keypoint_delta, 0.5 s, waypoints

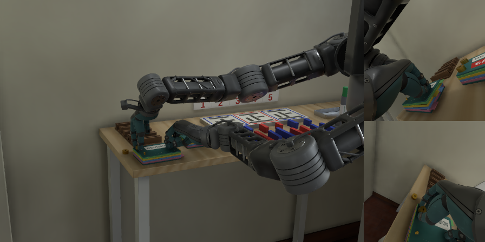R -123 500 1322, 0 100 -1, -32 1 95, 14, tips 16 33 124, 24 62 125, 6 61 125, -10 43 56. L -25 504 1332, -58 74 34, 63 67 -38, 0, tips 16 -48 122, 25 -50 126, 7 -50 126, -10 -41 62. Base. Camera 541, 0 30 95, 100 -2 0

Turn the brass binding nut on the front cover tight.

R500499500529501506474501494t499494500i500505500m500507500r500498508 L500506499502501500502501500t500499500i497507498m499505498r500500500 B500500500
